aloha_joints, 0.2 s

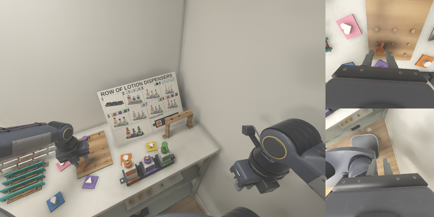R joints -14 -37 -3 132 -21 89 14, 169 -270 240, 0 0 -100, 0 -100 0, 20. L joints 29 32 25 107 -45 50 37, 436 290 48, 0 0 -100, 25 -97 0, 37. Torso joints 530. Base. Camera 52 -14 698, 71 -13 -69, -17 -98 0
[0.514, 0.551, 0.433, 1.866, -0.780, 0.879, 0.652, 0.34, -0.251, -0.638, -0.049, 2.303, -0.373, 1.556, 0.238, 0.18, 0.530, 0.000, 0.000, 0.000]

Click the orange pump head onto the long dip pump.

[0.511, 0.552, 0.434, 1.865, -0.779, 0.880, 0.655, 0.34, -0.251, -0.638, -0.050, 2.303, -0.373, 1.556, 0.238, 0.18, 0.530, 0.000, 0.000, 0.000]
